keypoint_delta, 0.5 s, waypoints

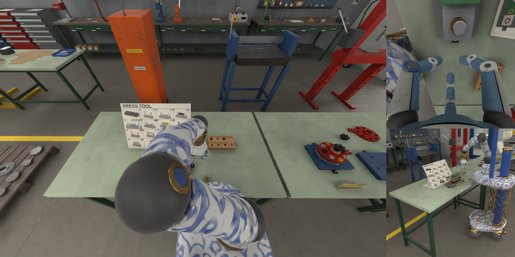R 19 609 319, 0 100 0, 52 0 85, 39, tips 0 -27 147, 24 14 147, -24 14 147. Base. Head 0 50. Camera 1603, 0 76 65, 100 0 0

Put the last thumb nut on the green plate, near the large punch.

R503519499504501504497500498i500500500m499501500 B500500500 E499500
